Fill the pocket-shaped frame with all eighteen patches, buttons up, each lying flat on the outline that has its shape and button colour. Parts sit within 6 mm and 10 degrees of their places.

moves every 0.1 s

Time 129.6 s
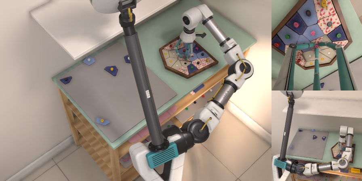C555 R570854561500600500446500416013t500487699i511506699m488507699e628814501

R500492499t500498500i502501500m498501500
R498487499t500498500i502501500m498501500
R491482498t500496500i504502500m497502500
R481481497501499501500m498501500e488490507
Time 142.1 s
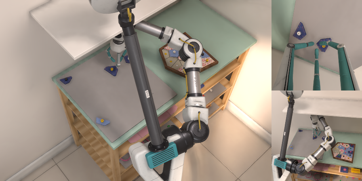C555 R472847543491599514422502438024t500482699i516509699m484509699e567796517

R419498472500490502500e429498490
R419499472500490502500
R419499471500490502500
R419499471499490502500
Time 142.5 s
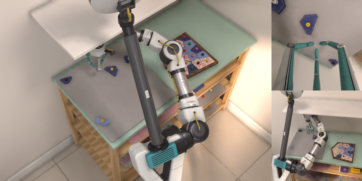C555 R445847534488599512429500430024t500482699i516509699m484509699e543794513

R419499471499491502500
R420499472499491502500
R426502474500491502500
R434504476500492501500
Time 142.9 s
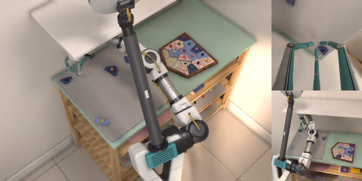C555 R419847525486599509437498422024t500482699i516509699m484509699e517797501

R449506481501494501500
R463506486501496501500
R479504492501497501500
hold
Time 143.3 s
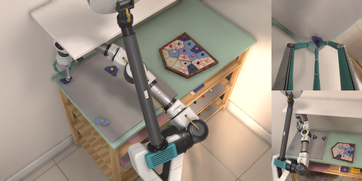C555 R407849522485599508441498419024t500482699i516509699m484509699e501801489

hold
hold
hold
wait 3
R502499498
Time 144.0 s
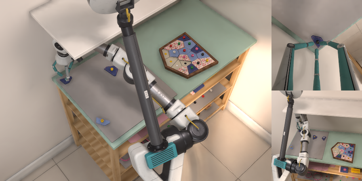C555 R407849521485598508441498419024t500482699i516509699m484509699e500801489

hold
hold
hold
hold
R502508497
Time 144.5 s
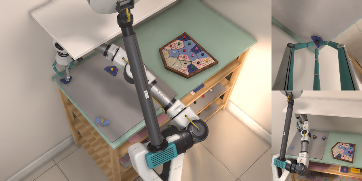C555 R407849521485598508441498419024t500482699i516509699m484509699e501801489

R503516497
R503519497
R501515498t500502500i498499500m502499500
R501508498t500504500i496498500m504498500
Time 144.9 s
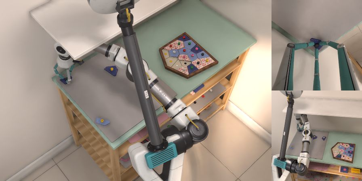C555 R407855521485598509441498419022t500483699i515509699m485508699e503803492

R500504498i496498500
Rt500504500i496498500m504498500
Rt500504500i496498500m504498500
Rt500504500m499500500
Rt500501500i499499500m502499499
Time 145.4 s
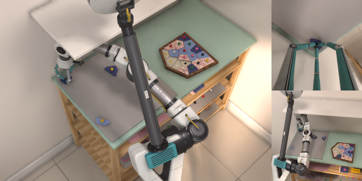C555 R407855521485599508441498419011t500488699i510506699m489506699e503803493

Rt500504498i495496498m508495497
Rt500505497i493495497m510494496
Rm509495497
hold
R501497498t500505499
R501491498
R505484499500501500500
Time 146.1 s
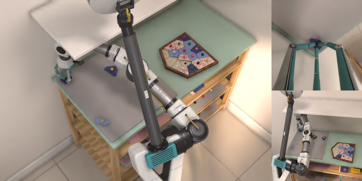C555 R407854521485599508441498419011t500488699i510505699m489506699e503803493

R513477500t500503499i496498499m505497498
R526478503500503500500
R542482507500504500500
R557487510500506500500i495498498
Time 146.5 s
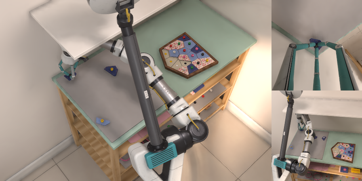C555 R416848523485598509439498421012t500488699i510506699m489506699e510799497

R569493513500507500500
R577496514499507500500
R581498514499507500500t500505499i494497498m506497498e580497536
R582499514499508500500i493497498m507496498e578498529
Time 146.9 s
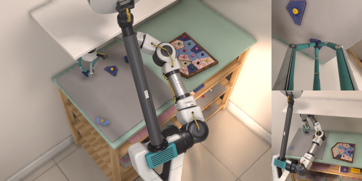C555 R441847527485598510432497426011t500488699i510506699m489506699e536795511

R582499514499508499500t500506498m508496497
R581499514499508499500i493496497
R581499514499508499500t500505498
R581499514500508499500i492496497m508495497
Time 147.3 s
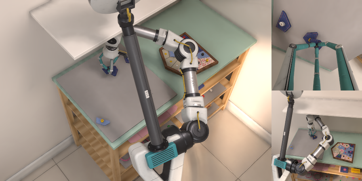C555 R468847532486598511426497433011t500489699i510506699m489506699e562795517

R581499514500508499500
R580499514500508499500
R580499514499508499500t500503499i495498498m505497498e570512494
R580499514499508499500e569514490
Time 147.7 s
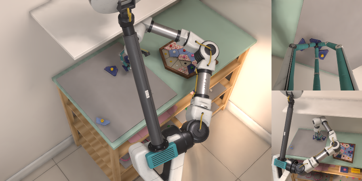C555 R495847537487598513420497440011t500488699i510506699m489506699e586799516

R581499514500508499500e567514487
R581499514500508499500e566518483
R581499515500508499500e563520480
R580498514500508499500e559520477
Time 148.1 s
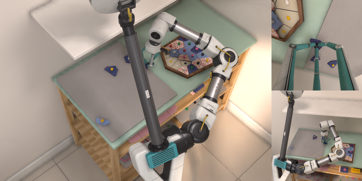C555 R522847542488598514415497448011t500488699i510506699m489506699e609803511

R580499515500508499500e555521475
R580499515500508499500
R581498514500508499500
R577499513499507499500
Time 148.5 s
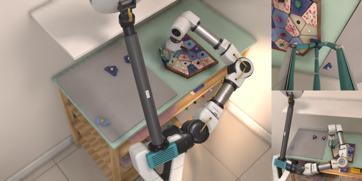C555 R548847547489598514411497455011t500488699i510506699m489506699e627810501

R571501512500507499500
R558503510500506499500
R545504508500505499500
R529503505
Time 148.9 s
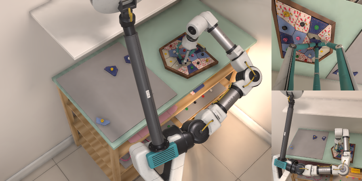C555 R567848551491598515408497461011t500488699i510506699m489506699e637817494

R515501502
hold
hold
hold
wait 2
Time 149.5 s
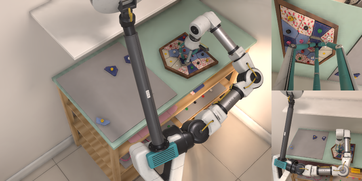C555 R570849551491599515408497462011t500488699i510506699m489506699e639818492

R498498499
hold
R498498499
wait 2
R499502498
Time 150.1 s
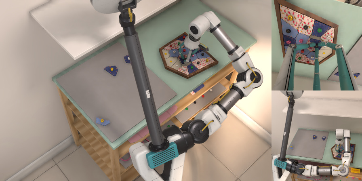C555 R570849551491599515408498462011t500488699i510506699m489506699e639818493

R499507498500501500500
R499511498
R500511499
R502509499
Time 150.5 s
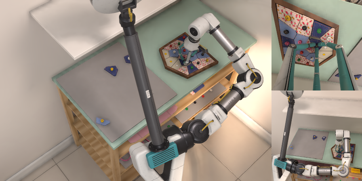C555 R569852551491599515407497462011t500488699i510506699m489506699e639819492

R504507500i495496498
hold
hold
hold
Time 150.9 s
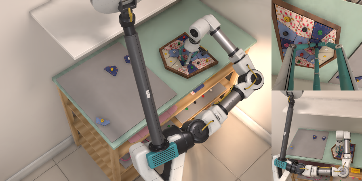C555 R571854551491599514407497463011t500488699i510506698m489506699e640820491

R500499499
hold
hold
R501500499
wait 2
Ri495497498m507497498
Rt500504499i494496498m508496498
Rt500505499i493496498
Rt500504499i495497498m506497498
R500499499t500501499i498499499m502499499
R500498499t500499500i501500500m499500500
Rt500498500i501501500m499501500
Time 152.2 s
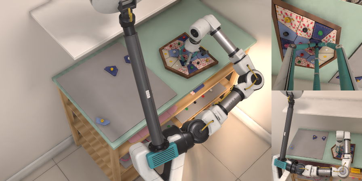C555 R571854551491599514407497463013t500488699i510507698m488507699e641821491

R499496499t500498500i502501500m498501500
R499492499t500497500i503501500m498501500
R498487498m498501500
R492483495t500497501i503501501m498501500e494492504
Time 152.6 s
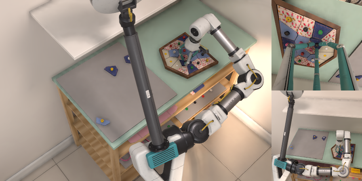C555 R571852551491599514407497463019t500485699i513508698m485508699e640820492

R484482491e490489507
R470485484500499499500t500498501i502501501e486484510
R457489477499498499500e481484515
R444493470498497499500t500499500
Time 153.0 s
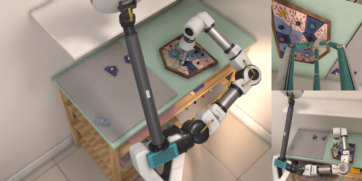C555 R561847547492599514408498461023t500482700i515509699m484509699e636815494

R436495463498497499500
R431498459498497499500i501500500
R431499456498497499500e460480524
R431498454497497499500e458478523
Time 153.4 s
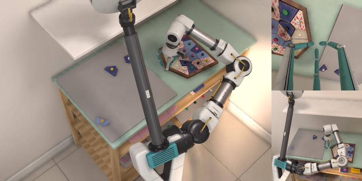C555 R539847534493599512409499458024t500482700i516509699m484509699e625809502

R433498453497497499500e454478522
R434498452497498499500e451479521
R435499450497497499500e448480519
R436499448497497499500e444479516
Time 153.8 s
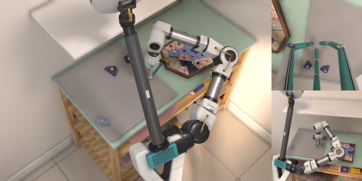C555 R517847519495600508410499456024t500482700i516509699m484509699e608800510

R438499447497497499500
R439499445498497499500
R441498444498497499500
R442499442498497499500
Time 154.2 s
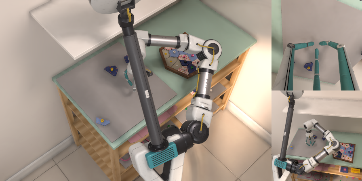C555 R497847501496600506412500453024t500482700i516509699m484509699e588792513

R443499441497497499500
R445499440497497499500e434484495
R446499438497497499500e435483490
R448499437498498499500e434485486
